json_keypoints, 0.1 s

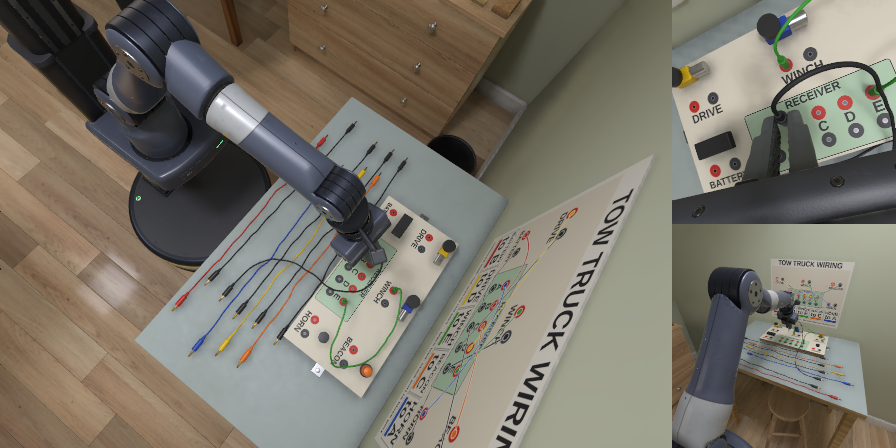R 716 30 124, 47 4 -88, -10 -99 -10, 10. Base. Camera 708 -175 831, -13 29 -95, 80 59 7
{"arm": {"points": [659.7, 25.0, 229.5, 717.6, 44.9, 125.2, 714.6, 14.9, 122.2]}, "base": [0.0, 0.0, 0.000]}

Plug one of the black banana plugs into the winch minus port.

{"arm": {"points": [674.4, -2.6, 193.6, 739.1, 8.3, 92.6, 738.6, -12.0, 92.1]}, "base": [0.0, -0.1, 0.000]}
